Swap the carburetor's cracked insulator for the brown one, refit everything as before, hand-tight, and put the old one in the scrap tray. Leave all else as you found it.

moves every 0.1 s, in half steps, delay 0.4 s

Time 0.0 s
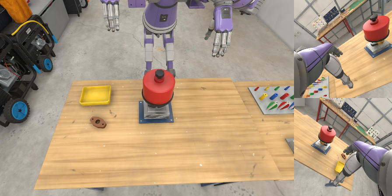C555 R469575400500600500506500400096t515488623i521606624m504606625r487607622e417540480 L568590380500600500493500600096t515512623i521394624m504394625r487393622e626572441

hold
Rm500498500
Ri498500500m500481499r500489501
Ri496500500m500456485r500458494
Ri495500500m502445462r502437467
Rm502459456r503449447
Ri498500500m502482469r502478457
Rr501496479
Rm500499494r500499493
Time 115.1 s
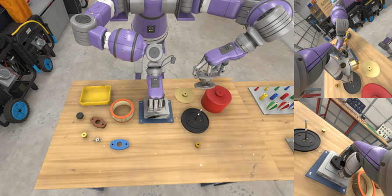C555 R513638340500600500504500400050t515514624i521579625m504579625r487579621e439577385 L560599347500600500600500504076t515497624i523405627m506407626r490457556e611570409

Rt500499500i499500500m500499500r500495500
Rt500506499i500498499m500499499
Rt501513498i500494499m500497499
Rt501518497i500491499m500495499
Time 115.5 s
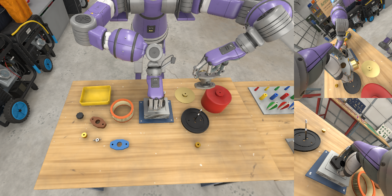C555 R513638340500600500504500400041t515518624i521574625m504574626r487574621e439577385 L560599347500600500600500504076t515497625i523405627m506407626r490457556e611570409

Rm500495498
Rt501517497i500489498m500493498r500497500
hold
hold
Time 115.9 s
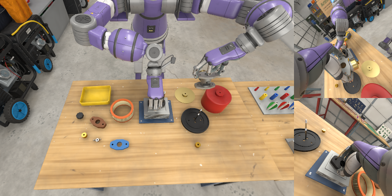C555 R513638340500600500504500400039t515519624i521573625m504574625r487569622e439577385 L560599347500600500600500504076t515497625i523405627m506407626r490457556e611570409

R500480500r501497499
R500460500
R500446500
R500446500
R500446500
R500444502e498464504
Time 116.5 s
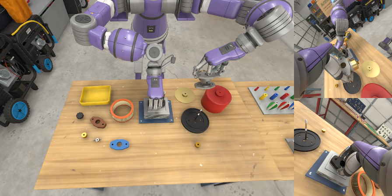C555 R513637340500600500504500400038t516520624i521573625m504573625r487568622e439577385 L560599347500600500600500504076t515497625i523405627m506407626r490457556e611570409

R500444502
R500446500
R500444500
R498444502t499518497i499490498r500498500
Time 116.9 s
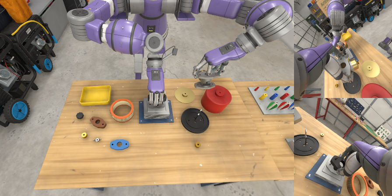C555 R513626340500600500504500400038t516519624i521572625m504573625r488568621e438572385 L560599347500600500600500504076t515497625i523405627m506407626r490457556e611570409

R480444508
R456452512
R428480522e430490528
R408516528e412508536
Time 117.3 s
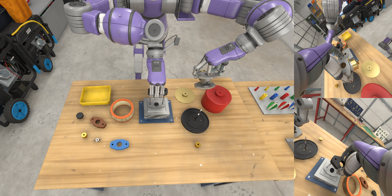C555 R513615340500600500504500400038t516519624i521572625m504573625r488568621e438565386 L560599347500600500600500504076t515497625i523405627m506407626r490457556e611570409

R400540530e408522542
R402550528e408532548
R402556530e414532554
R404554530
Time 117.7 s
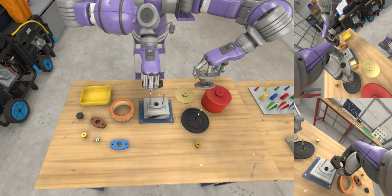C555 R505606342500600500504500400038t515519625i521572625m503573625r487568622e431562390 L560599347500600500600500504076t515497625i523405627m506407626r490457556e611570409

R404554530
R404554528
R406554528
R404554528
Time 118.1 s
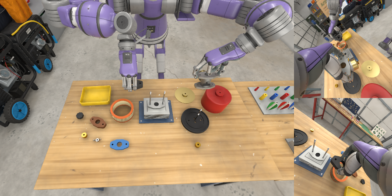C555 R484615348500600500504500400038t515519625i521572625m503573625r487568622e412567400 L560599347500600500600500504076t515497625i523405627m506407626r490457556e611570409

R404554530e444518590
R402552530
R404552528
R412550526
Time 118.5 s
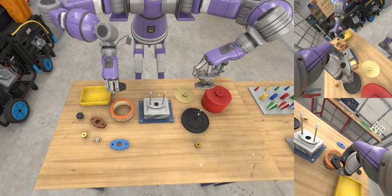C555 R464627354500600500504500400038t515519625i521572625m503573625r487568622e396575415 L560599347500600500600500504076t515497625i523405627m506407626r490457556e611570409

R428540522 Lt499481500i499501500m501513498
R448528516
R472514508
hold
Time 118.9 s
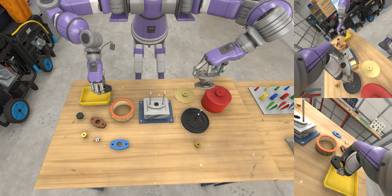C555 R445637360500600500504500400038t515519625i521572625m503573625r487568622e386579434 L560598347500600500600500504076t515497625i523405627m506407626r490457556e611570409

hold
hold
hold
R500524498
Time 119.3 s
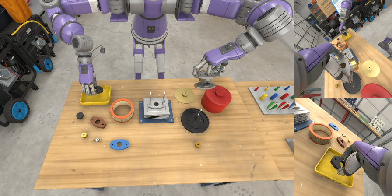C555 R433644364500600500504500400038t515519625i521572625m503573625r487568622e383581444 L560598347500600500600500504076t514497625i523405627m506407625r490457556e611570409

R498548496
R498554498
R500540500
R500524502
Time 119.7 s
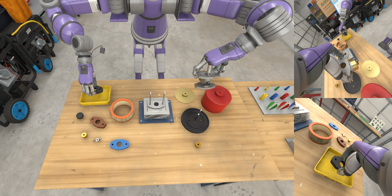C555 R433644364500600500504500400038t515519625i521572625m503573625r487568622e383581444 L560599347500600500600500504076t514497625i523405627m507407625r490457556e611570409

hold
hold
Rt499514497i500493498m501496499 Lt501481500
Rt500505500i500497500m500499500r500499500
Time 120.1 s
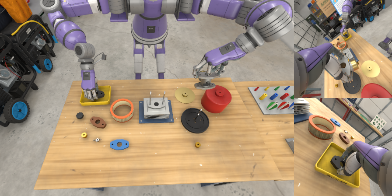C555 R433654364500600500504500400038t515519625i521572625m503573625r487568622e384582442 L560599347500600500600500504076t514497625i523405627m507407625r490457556e611570409

Rt500499500i500501500m500501500r500501500
Rt500499500i500501500m500501500r500502500
Rt500498500i500502500m500502500r500502500
Rt500498500i500502500m500502500r500503500
Rt500495500i500505500m500505500r500507500
Rt500496500r500510500
Rt500498500
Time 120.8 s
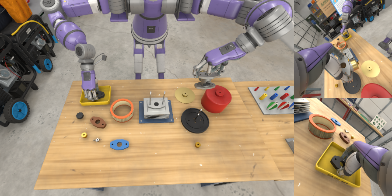C555 R433654364500600500504500400042t515517625i521574625m504574626r487569622e384583442 L560599347500600500600500504076t515497625i523405627m507407625r490457556e611570409

hold
R500496500
R500476500t500501500
R502454496
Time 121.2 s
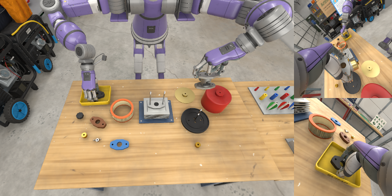C555 R433654364500600500504500400050t515514625i521578625m504578626r487576622e384583442 L560599347500600500600500504076t515497625i523405627m507407625r490457556e611570409

R506438484498506500500
R512436466500514500500e508480466
R520462438500524500500e522488430
R526492412500532502500e536494400
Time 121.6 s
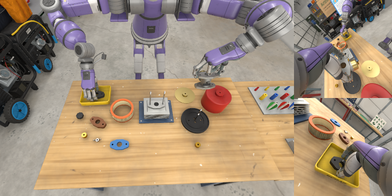C555 R433651363500600500504500400050t515514625i521579625m504579626r487580622e383582442 L560599347500600500600500504076t515497625i523405627m507407625r490457556e611570409

R528516406500536500500e552504388 L500500500
R530516404500536500500
R530516406500536500500
R528514414498532500500
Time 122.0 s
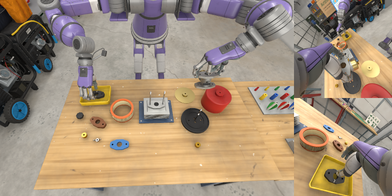C555 R436641354500600500491500400050t515514625i521579625m504579626r487580622e385579436 L560598347500600500600500504076t515497625i523405627m507407625r490457556e611570409

R520512432498526500500
R514510452498518500500
R506504474498510502500
hold
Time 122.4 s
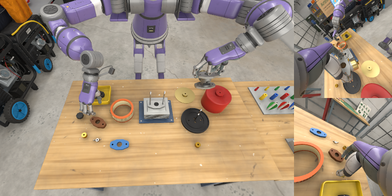C555 R442644335500600500466501406050t515515625i521579625m504579626r487580622e397581414 L560598347500600500600500504076t515497625i523405627m507407625r490457556e611570409

hold
Lt501482500i500501500m499514499
hold
hold
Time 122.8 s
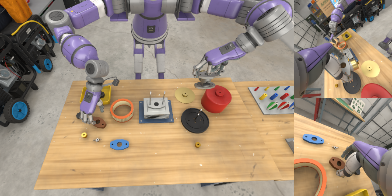C555 R445646326500600500456500410050t515515625i521579625m504579626r487580622e405582404 L560598347500600500600500504076t515497625i523405627m507407625r490457556e611570409

R496520490t500497500i500503500m500503500r500503500
R490538482e510510492
R492546484
R496536492500500498500
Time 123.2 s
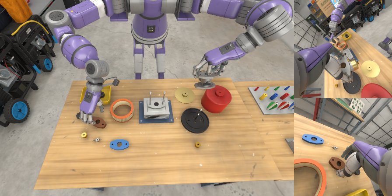C555 R444646326499600499456499410050t515515625i521579625m504579626r487580622e406583404 L560598347500600500600500504076t516497625i523405627m505407625r490457556e611570409

R500522500
R500508500
R500500500
Lt499481500i501500500m501513499
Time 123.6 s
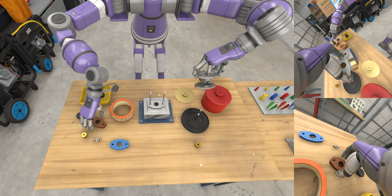C555 R443653323500600500456500410055t515512625i521582625m504582626r487583622e407584403 L560598347500600500600500504076t516497625i523405627m505407625r490457556e611570409

Rt500503500i500497500m500497500r500497500
Rt500505500i500495500m500495500r500495500
Ri500495500m500495500r500495500
Rt500505500i500495500m500494500r500495500
Rt500504500i500495500m500494500r500495500
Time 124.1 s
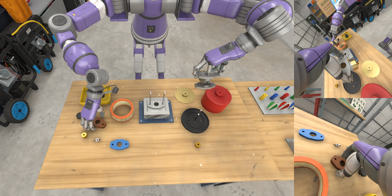C555 R443655323500600500456500410055t515512625i521582625m504582626r487583622e408586403 L560598347500600500600500504076t516497625i523405627m506407625r490457556e611570409

Rt500504500i500495500m500494500r500494500
Rt500500499i500495500m500497500r500494500
Rt500504499i500498500r500494500
Rt500512498i500496499m500498499
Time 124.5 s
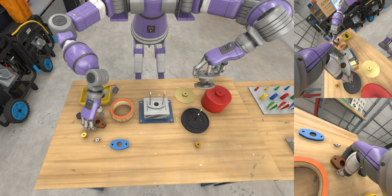C555 R443655323500600500456500410045t515517625i521577625m504576626r487577622e407586403 L560598347500600500600500504076t515497625i524405627m506407626r490457556e611570409

Rt501519496i500493498m500496498
Rt501519496i500491498m501495498
Ri500490498m501493498r500498499
Ri499489498r500496499
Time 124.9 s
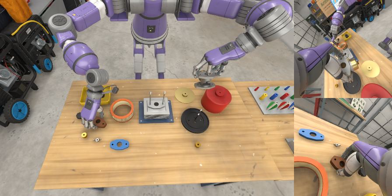C555 R443655323500600500456500410041t515517625i521572626m504573626r487570622e407586403 L560598347500600500600500504076t515497625i524405627m506407626r490457556e611570409

hold
Rm500493498
R500496500
R504476500
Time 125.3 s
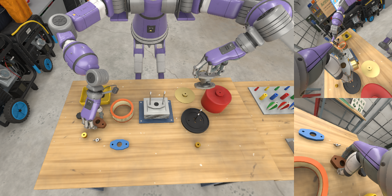C555 R443655323500600500456500410038t515520624i521573625m504573625r487569622e407586403 L560598347500600500600500504076t515497625i524405627m506407626r490457556e611570409

R510452502500498500500
R534436508500492500500
R558430516500488500500e506468492
R578430520500484500500e514466486
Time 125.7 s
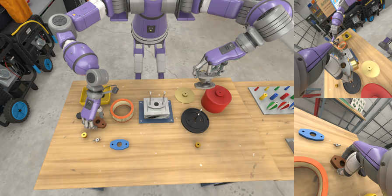C555 R443655323500600500456500410038t516520624i521573625m504573625r487567622e407586403 L560598347500600500600500504076t515497625i524405627m506407626r490457556e611570409

R584434520500482500500e520470482
R590434520500480500500e528468478 Lt501482499i499501500
R588436522500480500500
R586438520500482500500
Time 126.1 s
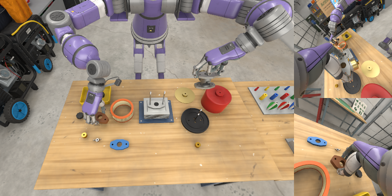C555 R448645324500600500459500409038t516520624i521573625m504573625r487567622e407581402 L560598347500600500600500504076t515497625i524405627m506407626r490457556e611570409

R586440522500482500500
R586436522500480500500
R588436522500480500500e544464476
R586438520500482500500e550460478
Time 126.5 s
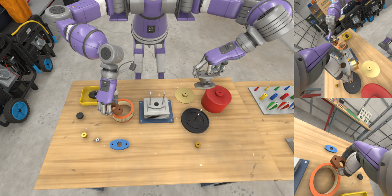C555 R467630329500600499473499404038t516520624i521573625m504573625r487567622e412575398 L560598347500600500600500504076t515497625i523405627m506407626r490457556e611570409

R586440520500482500500
R590442522502480500500
R592454524502480500500
R582488520500484500500
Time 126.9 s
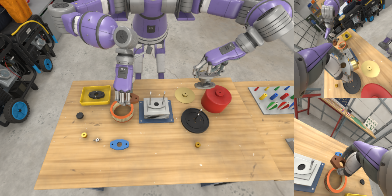C555 R485617333500600499486499401038t516520624i521573625m504573625r487567622e421569393 L560598347500600500600500504076t516497625i523405627m506407626r490457556e611570409

R568522516498488500500t499517497i500490498e544506484
R538540508500494498500e524512490
R514538504
R502522502
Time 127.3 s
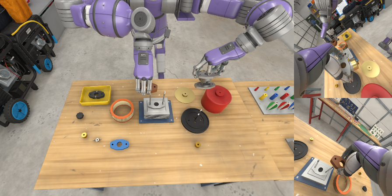C555 R503606338500600500500500400038t516520624i521573625m504573625r487567622e432563389 L560598347500600500600500504076t516497625i523405627m506407626r490457556e611570409

hold
R498500500
Lt499482500
hold
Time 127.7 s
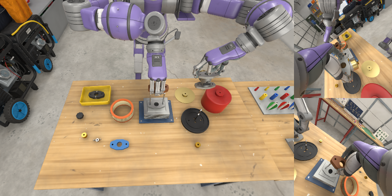C555 R513611340500600499505499400038t515519624i521572625m504573625r487567622e438564387 L560598347500600500600500504076t516497625i523405627m506407626r490457556e611570409

R500500498502498500500
R498500496
R498504498
R498506500
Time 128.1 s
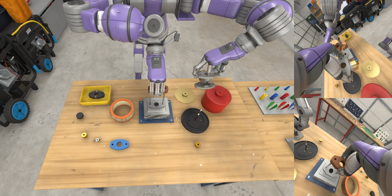C555 R513613340500600499505499400038t515519624i521572625m504572625r487567622e438565387 L560598347500600500600500504076t515497625i523405627m506407626r490457556e611570409

R500510500
R500510500
R500506500502500500500
R500502500
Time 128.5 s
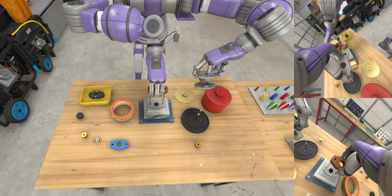C555 R512613340500600500506500400038t515519624i521572625m504572625r487567622e438565387 L560598347500600500600500504076t515497625i523405627m506407626r490457556e611570409

hold
hold
R500518500
R500536500
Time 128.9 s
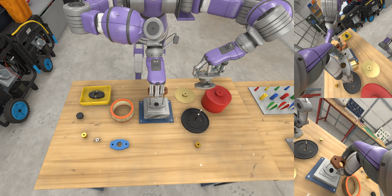C555 R512615340500600501506501400038t515519624i521572625m504572625r487567622e438567386 L560598347500600500600500504076t515497625i523405627m506407626r490457556e611570409

R500550502
R500548500
R500550500
R500550500e502520498
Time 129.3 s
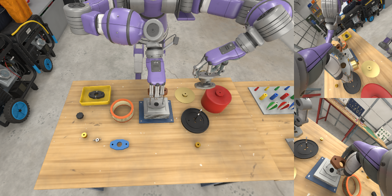C555 R512617340500600501506501400038t515519624i521572625m504572625r487567622e438567386 L560598347500600500600500504076t515497625i523405627m506407626r490457556e611570409

R500550500
R500546500 Lt501482500i500499500
R500540502
R500530502
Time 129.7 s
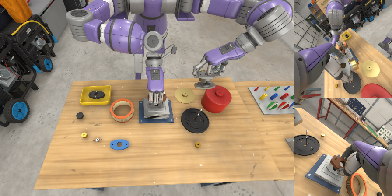C555 R512627340500600501506501400038t515519624i521572625m504572625r487567622e438573386 L560598347500600500600500504076t515497625i523405627m506407626r490457556e611570409

R500516500
hold
hold
hold
